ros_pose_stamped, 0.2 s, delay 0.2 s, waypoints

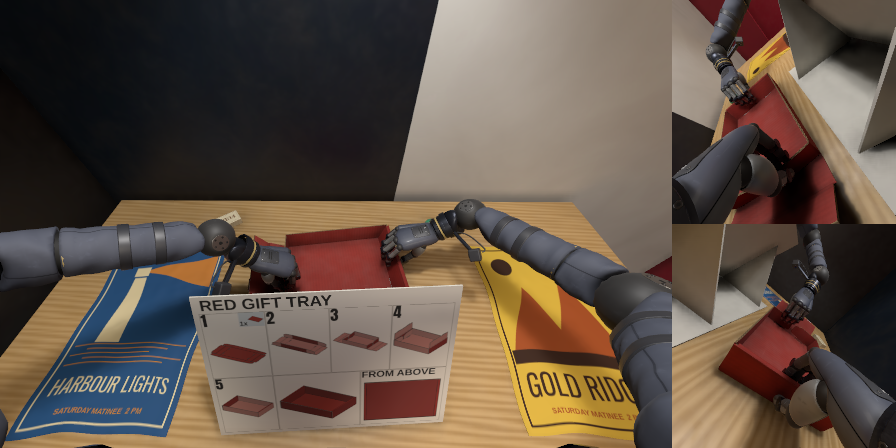R 526 -160 828, -4 30 -95, -10 95 30, 15, tips 15 36 122, 20 65 125, 4 66 126, -12 66 122, -28 65 109. L 446 127 840, 0 0 -100, -12 99 0, 0, tips 15 -40 124, 20 -54 125, 4 -51 124, -13 -49 122, -27 -50 109. Base. Head 0 49. Camera 128 0 1440, 66 0 -75, 0 -100 0
right_pose: {position: {x: 0.5263, y: -0.1605, z: 0.8282}, orientation: {x: 0.051, y: -0.987, z: -0.152, w: 0.010}}
right_gripper: {position: 0.0147}
right_thumb: {thumb_x: 0.0151, thumb_y: 0.0358, thumb_z: 0.1222}
right_index: {index_x: 0.0199, index_y: 0.0650, index_z: 0.1253}
right_middle: {middle_x: 0.0038, middle_y: 0.0660, middle_z: 0.1256}
right_ring: {ring_x: -0.0125, ring_y: 0.0663, ring_z: 0.1217}
right_little: {little_x: -0.0276, little_y: 0.0650, little_z: 0.1094}
left_pose: {position: {x: 0.4465, y: 0.1274, z: 0.8395}, orientation: {x: -0.058, y: 0.998, z: 0.001, w: 0.003}}
left_gripper: {position: 0.0000}
left_thumb: {thumb_x: 0.0152, thumb_y: -0.0399, thumb_z: 0.1237}
left_index: {index_x: 0.0202, index_y: -0.0536, index_z: 0.1252}
left_middle: {middle_x: 0.0038, middle_y: -0.0514, middle_z: 0.1244}
left_ring: {ring_x: -0.0128, ring_y: -0.0494, ring_z: 0.1215}
left_little: {little_x: -0.0275, little_y: -0.0496, little_z: 0.1090}
base: {forward: 0.0000, left: 0.0000, turn_left: 0.000}
head: {pan: -0.001, tilt: 0.852}

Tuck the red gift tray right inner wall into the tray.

right_pose: {position: {x: 0.5269, y: -0.1610, z: 0.8282}, orientation: {x: 0.047, y: -0.984, z: -0.171, w: 0.008}}
right_gripper: {position: 0.0003}
right_thumb: {thumb_x: 0.0199, thumb_y: 0.0682, thumb_z: 0.1055}
right_index: {index_x: 0.0201, index_y: 0.0450, index_z: 0.1180}
right_middle: {middle_x: 0.0043, middle_y: 0.0557, middle_z: 0.1216}
right_ring: {ring_x: -0.0123, ring_y: 0.0609, ring_z: 0.1200}
right_little: {little_x: -0.0270, little_y: 0.0607, little_z: 0.1086}
left_pose: {position: {x: 0.4462, y: 0.1278, z: 0.8388}, orientation: {x: -0.060, y: 0.998, z: 0.001, w: 0.001}}
left_thumb: {thumb_x: 0.0157, thumb_y: -0.0605, thumb_z: 0.1149}
left_index: {index_x: 0.0202, index_y: -0.0467, index_z: 0.1224}
left_middle: {middle_x: 0.0046, middle_y: -0.0432, middle_z: 0.1199}
left_ring: {ring_x: -0.0121, ring_y: -0.0461, ring_z: 0.1201}
left_little: {little_x: -0.0270, little_y: -0.0499, little_z: 0.1087}
base: {forward: -0.0001, left: 0.0000, turn_left: 0.000}
head: {pan: -0.001, tilt: 0.855}
